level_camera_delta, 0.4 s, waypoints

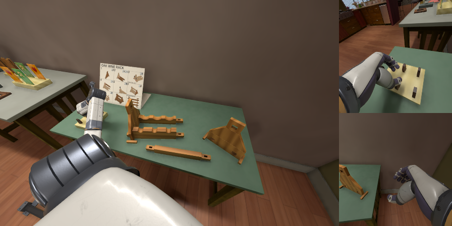R 554 352 78, -31 79 53, 62 -26 74, 53, tips 15 12 124, 21 80 126, 4 81 125, -13 81 122, -27 83 109. L -554 529 565, -25 90 36, 90 8 43, 26, tips 15 -26 124, 24 -68 126, 6 -67 125, -10 -40 66, -22 -39 60. Base. Head 40 44. Camera 1421, 0 69 72, 100 0 0

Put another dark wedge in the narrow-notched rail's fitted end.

R500500500500500500501t500500500i500500500m500500500r500500500l500499500 L458498474516447512500t500500500i500499500m500500500r500500500l501500500 B500500500
